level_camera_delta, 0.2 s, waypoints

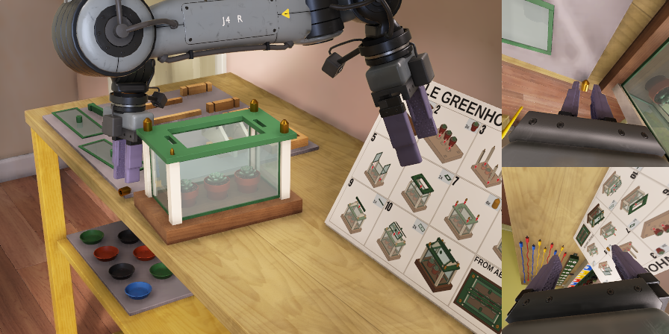R 228 427 1012, 35 92 -15, 39 0 92, 94. L -233 640 1361, -7 98 -17, 72 -7 -69, 24. Base. Camera 688, 0 42 91, 100 0 0

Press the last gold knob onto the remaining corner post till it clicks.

R500500500 L501512499
